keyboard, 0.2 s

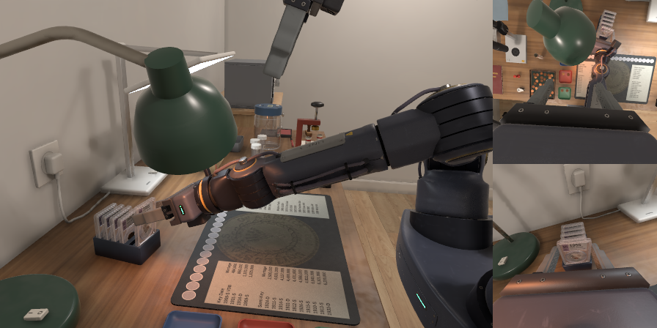R -176 319 606, -88 41 26, 31 8 95, 63. L 38 29 447, -32 95 0, 13 5 99, 84. Camera 415, 1 33 94, 100 -3 0

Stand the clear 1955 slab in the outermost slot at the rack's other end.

R> f6 s2 i2 x6
